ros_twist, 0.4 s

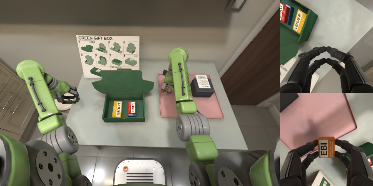R 553 -173 125, 1 0 -100, -86 51 -1, 39, tips 19 -27 146, 18 28 146, -18 28 146, -18 -27 146. L 457 364 159, 8 -22 -97, -49 84 -23, 0, tips 19 6 146, 18 -7 146, -18 -7 146, -18 6 146. Base. Head 0 57. Camera 105 1 773, 54 0 -84, 0 -100 0

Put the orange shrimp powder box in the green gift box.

right_twist: {linear: {x: -0.193, y: 0.066, z: 0.004}, angular: {x: 0.00, y: -0.02, z: -0.66}}
right_gripper: {position: 0.024}
right_thumb: {thumb_x: 0.000, thumb_y: 0.000, thumb_z: 0.000}
right_index: {index_x: 0.000, index_y: 0.000, index_z: 0.000}
right_middle: {middle_x: 0.000, middle_y: 0.000, middle_z: 0.000}
right_ring: {ring_x: 0.000, ring_y: 0.000, ring_z: 0.000}
left_twist: {linear: {x: -0.001, y: 0.000, z: 0.001}, angular: {x: 0.00, y: 0.00, z: 0.00}}
left_gripper: {position: 0.000}
left_thumb: {thumb_x: 0.000, thumb_y: 0.000, thumb_z: 0.000}
left_index: {index_x: 0.000, index_y: 0.000, index_z: 0.000}
left_middle: {middle_x: 0.000, middle_y: 0.000, middle_z: 0.000}
left_ring: {ring_x: 0.000, ring_y: 0.000, ring_z: 0.000}
cmd_vel: {linear: {x: 0.000, y: 0.000}, angular: {z: 0.000}}
head: {pan: 0.00, tilt: 0.00}
